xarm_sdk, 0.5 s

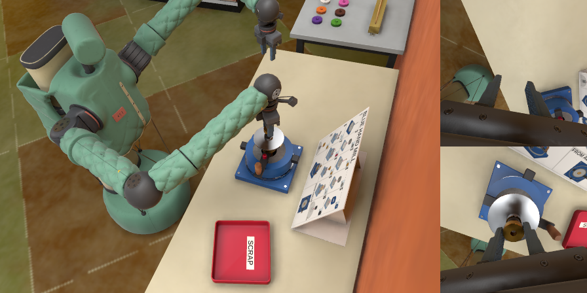R 827 3 234, 0 -1 -100, 62 -78 0, 35. L 706 349 270, 0 0 -100, 87 -50 0, 44. Base. Camera 1124 -788 1288, -33 50 -80, 91 40 -12
right.set_servo_cartesian([826.8, 3.3, 234.5, 179.7, 0.2, 38.3])
right.set_gripper_position(268)
left.set_servo_cartesian([706.3, 348.5, 270.1, -179.8, -0.1, 60.2])
left.set_gripper_position(343)
base.move(0.0, 0.0, 0.0)

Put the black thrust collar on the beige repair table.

right.set_servo_cartesian([827.6, 1.5, 255.2, 179.7, 0.2, 38.1])
right.set_gripper_position(194)
left.set_servo_cartesian([706.2, 348.5, 270.2, -179.8, -0.1, 60.2])
base.move(-0.1, 0.1, 0.0)
